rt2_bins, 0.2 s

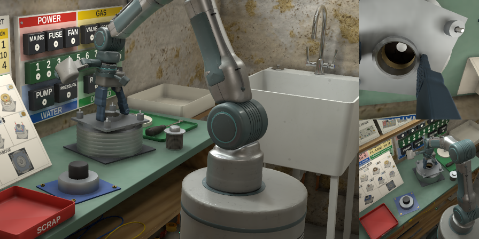R 517 -141 118, 5 11 -99, 37 92 12, 88. Base. Camera -357 1470 632, 34 -90 -27, -93 -36 4

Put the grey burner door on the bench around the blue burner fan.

0 128 128 128 128 128 128 85 128 128 128
